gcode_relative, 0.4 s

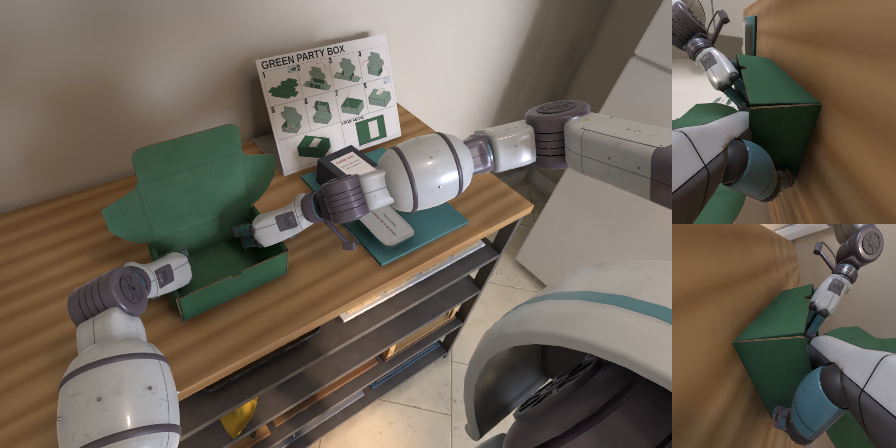R 710 104 893, 72 1 -70, 3 100 4, 19, tips 23 42 150, 30 83 153, 5 79 153. L 716 341 893, 78 9 -62, -4 100 9, 3, tips 27 -58 151, 30 -81 153, 6 -81 154. Base. Camera 64 425 1650, 54 -46 -71, -57 -82 9

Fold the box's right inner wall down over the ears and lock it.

T1 G91 G1 X-0.1 Y-2.9 Z-0.4 A1.5 B0.1 C-0.2 S2.2
T1 M100 (thumb) -0.1 3.3 -0.8
T1 M100 (index) 0.0 -3.2 -0.5
T1 M100 (middle) 0.3 -3.2 0.1
T2 G91 G1 X0.0 Y0.0 Z0.0 A0.0 B0.0 C0.0 S0.4
